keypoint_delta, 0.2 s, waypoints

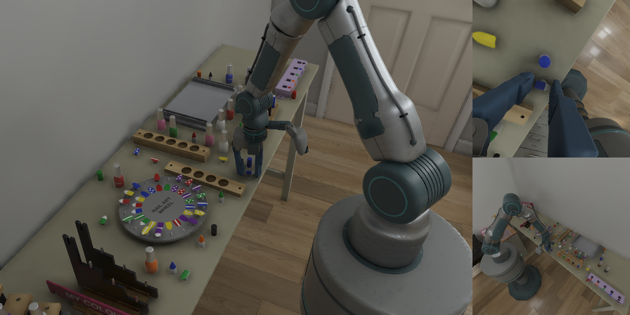R 100 853 947, 9 100 -2, 99 -9 -14, 32. Base. Camera 1672, 3 64 76, 100 -5 0

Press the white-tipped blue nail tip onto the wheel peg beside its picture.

R500500500532497495468503505 B500500500
